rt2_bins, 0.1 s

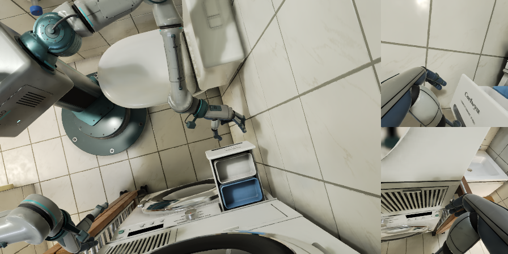R 509 -50 579, 16 40 -90, 44 -85 -30, 93, tips 15 -10 122, 21 103 119, 4 105 123, -13 105 119, -28 101 98. L 583 406 351, 77 -15 -62, -35 -91 -22, 74, tips 15 -3 122, 24 -92 122, 7 -92 122, -9 -32 78, -18 -32 70. Camera 515 274 1306, -5 4 -100, 67 74 0

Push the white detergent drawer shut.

0 128 128 128 128 128 128 0 128 128 128 128 128 128 128 128 128 128 128 128 128 128 128 128 128 128 128 128 128 52 128 128 128 128 128 128 128 128 128 128 128 128 128 128 128
